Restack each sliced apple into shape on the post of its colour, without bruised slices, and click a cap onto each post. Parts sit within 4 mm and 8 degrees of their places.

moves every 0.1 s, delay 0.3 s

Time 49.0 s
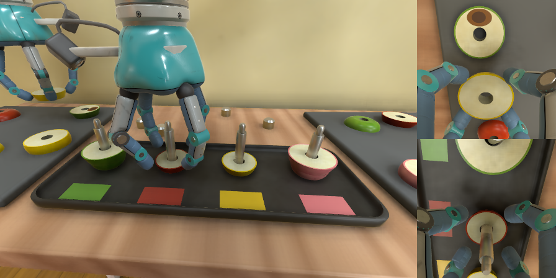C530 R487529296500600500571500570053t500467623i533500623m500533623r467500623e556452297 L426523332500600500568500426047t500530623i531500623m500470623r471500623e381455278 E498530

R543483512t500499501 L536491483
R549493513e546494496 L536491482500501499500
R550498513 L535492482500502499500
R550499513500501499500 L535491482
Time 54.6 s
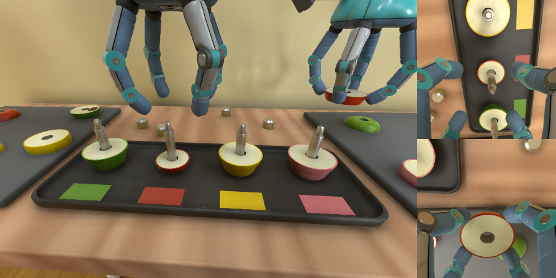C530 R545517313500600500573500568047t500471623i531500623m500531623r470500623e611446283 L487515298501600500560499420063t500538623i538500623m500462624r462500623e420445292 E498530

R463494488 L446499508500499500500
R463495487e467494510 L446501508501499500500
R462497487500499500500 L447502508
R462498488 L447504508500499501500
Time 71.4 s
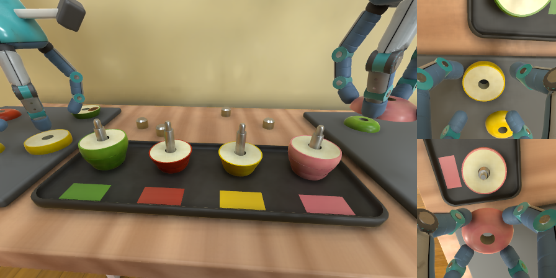C530 R541513292501600500585500553044t500472623i529500623m500529623r472500623e610439281 L442523305500600500569500427062t500538623i538500624m500462623r462500623e380450275 E498530

R500498500501500500500
hold
R500499499 L501499499
R495500500 L501505499
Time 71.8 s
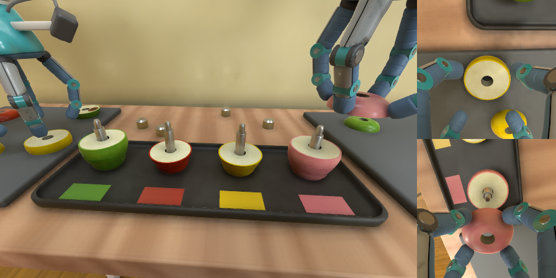C530 R535512292500600499587500549044t500472623i529500623m500529623r472500623e604438284 L440526306500600500565500424062t500538623i538500624m500462623r462500623e378452274 E498530

R489502502 L501511499
R487504503 L500514499
R488507503 L500514499e503506504
R493510501 L501509499e503502503
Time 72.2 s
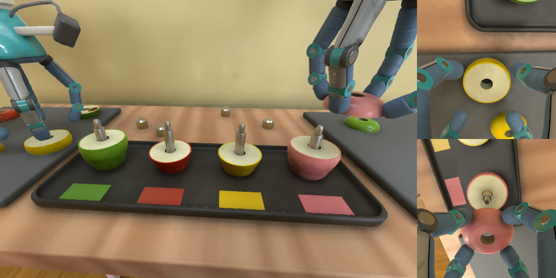C530 R533513292500600500587500549044t500472623i529500623m500529623r472500623e603438284 L440528306500600500566500424062t500538623i538500624m500462623r462500623e379452275 E498530

R497511500 L501504499t500496500i495500500m500504500r504500500
R499512499 Lt500495500m500505500r505500500
R500512499 L500499499t500495500i494500500m500505500
R501513499 Lt500495500i494500500m500505500r505500500
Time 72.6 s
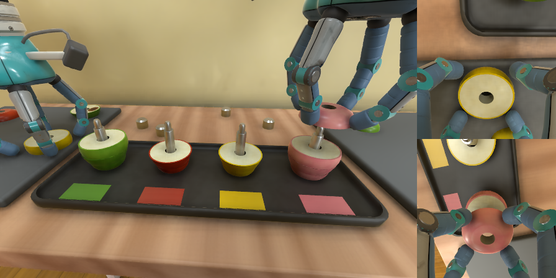C530 R529517294500600500587500549044t500472623i529500623m500529623r472500623e598440288 L440533306500600500565500424062t500537623i538500624m500463623r463500623e380454276 E498530

R500513499t500504500i495500499m500495499r505500499 Lt500495500i494500500m500505500r505500500
R500509499t500501500i498500500m500498500r502500500 L500494499t500499500i499500500m500502500r505500500
R500502499t500499500i501500500m500501500r499500500 L500488499t500498499i496500498m500504499r504500499
R501491499t500498500i502500500m500502500r498500500 L504480499t500495498i491500497m500508498r507500498
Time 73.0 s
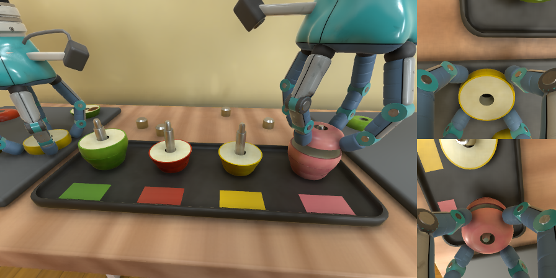C530 R529523294500600500587500549044t500472623i529500623m500529623r472500623e597444289 L440533306500600500565500424051t500532623i532500624m500468623r467500623e380454276 E498530

R503482500t500497500i503500500m500503500r497500500 L509474498
R514474502t500496500i504500500m500504500r496500500 L517471496500501500500
R527472503t500492500i506500500m500506500r492500500 L526471494
R541483506500499500500e538491474 L533475493499501500500
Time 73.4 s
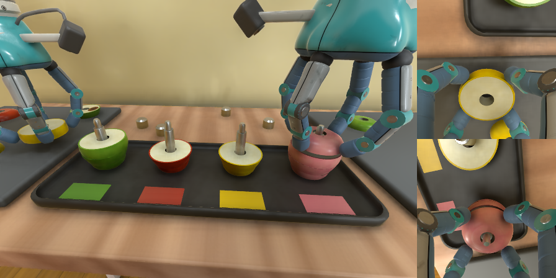C530 R529522294500600500587500549047t500470623i531500623m500531623r470500623e597444290 L441527306500600500566500424049t500531623i531500623m500468623r468500623e380452276 E498530

R550496508500498500500i504500500m500504500 L537481493
R554504508500496500500 L539489493500501500500
R555507508500495500500 L540494493500502500500e533494517
R554507508499496500500 L540497492
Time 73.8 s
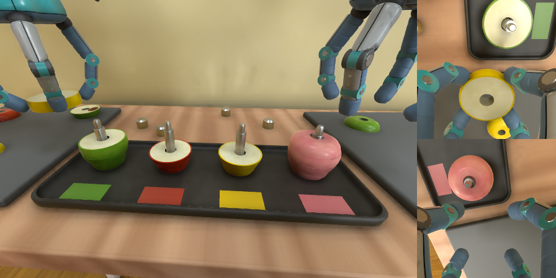C530 R543514296500600500587500550060t500463623i536500623m500536623r464500624e609440282 L453516304500600500564500424049t500531623i530500623m500469623r468500623e386447279 E498530

R553507508500496500500 L540498492500501500500
R553508508500495500500 L540498492
R554508508500495500500 L540497492500501500500
R554508509500496499500 L540497492500502500500
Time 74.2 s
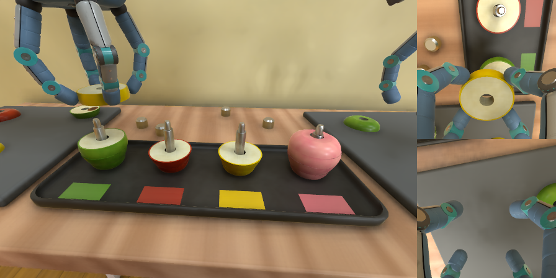C530 R564517299500600500584501555062t500462623i538500623m500538623r462500624e626444267 L468514301500600500563500422049t500531623i530500623m500469623r468500623e400444286 E498530

R553507509500496499500e513503475 L539498493
R551507508500495500500e510502478 L535498493500501499500
R547506507501495500500e508502481 L530498494500501499500
R536505505501496500500 L521499495
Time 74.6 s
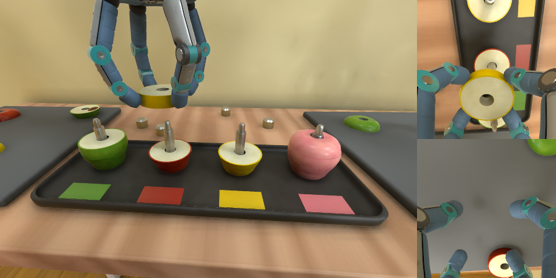C530 R591521304500600499579500561062t500462623i538500623m500538623r462500624e636448253 L488514298500600500561500421049t500531623i530500623m500469623r468500623e416444291 E498530

R523502504500497500500 L514498497501501500500
R511500502
L502499499
L500499499
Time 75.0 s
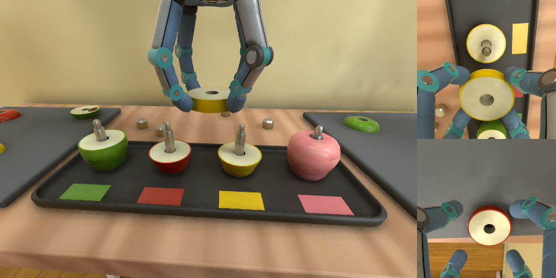C530 R608524306500600500576500565062t500462623i538500623m500538623r462500624e640449244 L499514296500600500561500420049t500531623i530500623m500469623r468500623e429445293 E498530

hold
R500500499 L500499499t500496499i493500498
R500505499 L506500498t500497499i494500498m500506498r505500498
R500511499 L512501497i495500499m500505498
R500514499 L515503497r504500499
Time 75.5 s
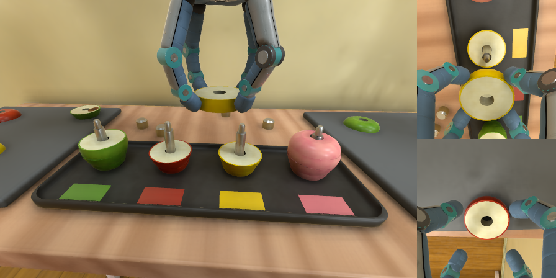C530 R611525307500600500575501566062t500462623i538500623m500538623r462500624e640449244 L501514296500600500560500420049t500531623i530500623m500469623r468500623e431445293 E498530

R500514499 L514507497t500497500
R500510499 L508509498i495500499m500504499
R500504499t500505500i496500500m500496500r505500500 L503510499
Ri495500500m500495500r506500500 L501511499
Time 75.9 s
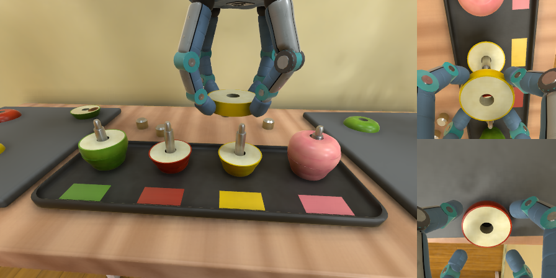C530 R611529307500600499575500566062t500462623i538500623m500538623r462500624e640450245 L505515295500600500560500420049t500531623i531500623m500469623r468500623e435446293 E498530

Rt500505500i495500500m500495500 L500512499
Rt500506500i495500500m500495500r506500500 L500514499
R500498500t500505500i495500500m500495500r506500500 L500516500i496500499
R500492500t500501500i498500500m500498500r501500500 L500514500
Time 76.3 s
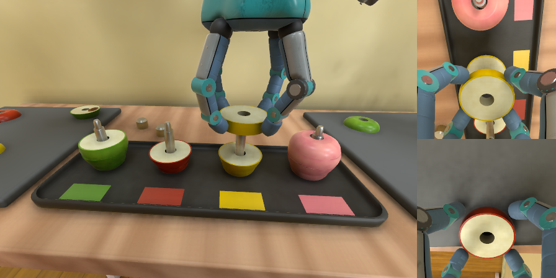C530 R611532307500600499575500566059t500464623i536500623m500536623r464500624e640451246 L508519295500600500560500420049t500531623i531500623m500469623r468500623e438449294 E498530

R498484499t500503499i495500499m500495499r505500499 L500511499t500498499i497500499m500503499r503500499e501505501
R486479497r505500498 L500506499t500499500i499500500m500501500r501500500e502501500
R473478497 L500502499t500501500i501500500m500499500r499500500
R461483496 Lt500502500i502500500m500498500r498500500
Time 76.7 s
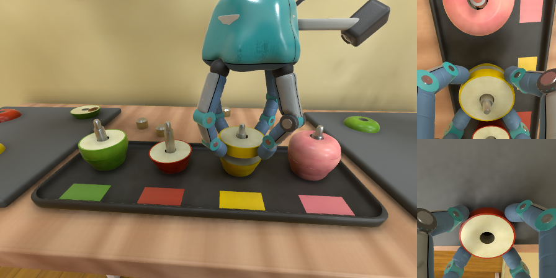C530 R611531307500600500575500566050t500469624i532500624m500533624r469500624e640451246 L508527295500600500560500420049t500531623i531500623m500469623r468500623e439453294 E498530

R454488495500499500500 L499498499t500504500i503500500m500497500r496500500
R451491495 L500491499t500505500i504500500m500496500r495500500
R451491494e484492527 L499482500t500505500i505500500m500496500
R451491494 L492471500
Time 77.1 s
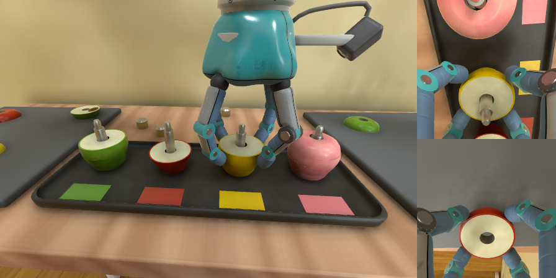C530 R601523306500600500575500566050t500469623i532500624m500532624r469500623e639449248 L508529295500600500560500420052t500532623i532500623m500467623r467500623e439453294 E498530

R451491495500499500500 L481465500t500499500i501500500m500500501r501500500
R451491495 L466474501m500501500
R452491495500499500500 L453488502m500501500
R451491494 L447496503500499500500
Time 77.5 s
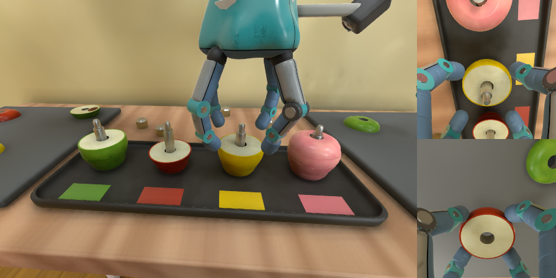C530 R579519304500600500574500567050t500469623i532500624m500532624r469500623e632446259 L506522295500600500560500420061t500538623i537500623m500463623r463500623e437449294 E498530

R451491494 L446498503e449496489
R452492495500499500500 L447499502500499500500e450496485
R451492495e460491526 L447499502
R451494495 L446499502500498501500
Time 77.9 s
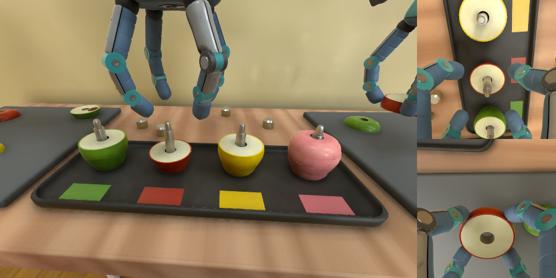C530 R560517302500600500573500568050t500469623i532500624m500532624r469500623e621444273 L491515296500600501560500420059t500536623i537500623m500464623r464500623e418445292 E498530

R451496495 L446500502
R451497495501499500500 L448503502500499501500
R451498495 L448507503500499500500e460505471
R451498495 L448511503500498500500e464506470
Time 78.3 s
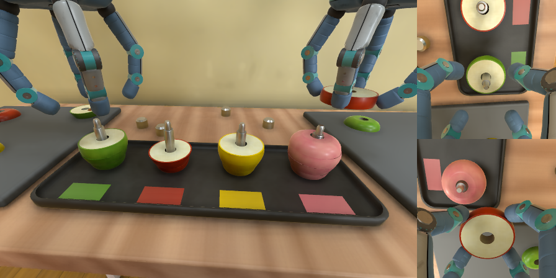C530 R536513300500600499573500569050t500469623i532500624m500532624r469500623e604440285 L464515297501600501562500422059t500536623i537500623m500464623r464500623e396444284 E498530

R451497495500499501500 L450514502e467508470
R454497495 L452515502500499501500e471509471
R459498495 L456514502500499501500e476508473
R469498496 L467511501500499500500e485504480
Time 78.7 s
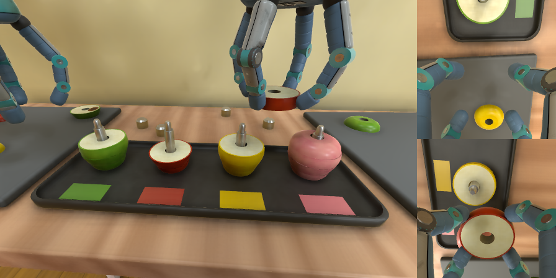C530 R514513298501600500572499569050t500469623i532500624m500532624r469500623e583440293 L441518299501600500564500423059t500536623i537500623m500464623r464500623e377446271 E498530

R480498497500499500500 L479507500500499500500e491502487
R491498499 L491501501e495503494
L497499500e499502499
hold
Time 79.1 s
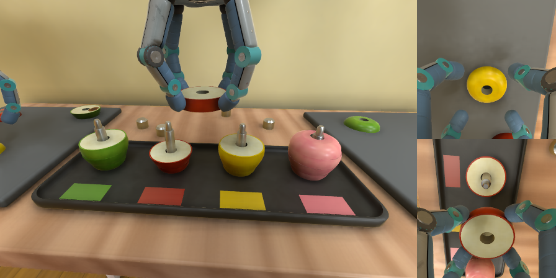C530 R496513297500600500571500570050t500469623i532500624m500532624r469500623e566441295 L423525299500600500565500424059t500536623i537500623m500464623r464500623e367450260 E498530

hold
L501499499
hold
hold
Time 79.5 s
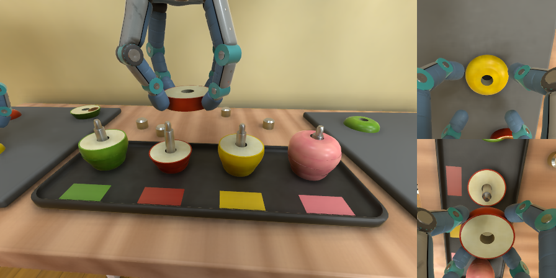C530 R493512296500600499571500571050t500469623i532500624m500532624r469500623e564441295 L420526300500600500565500424059t500536623i537500623m500464623r464500623e366450258 E498530

L501499499
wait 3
R494500499t500504499i493500498m501493498r506500499 L501505499
R488501499t500505498 L501512499
R486504499m501493498 L500516499
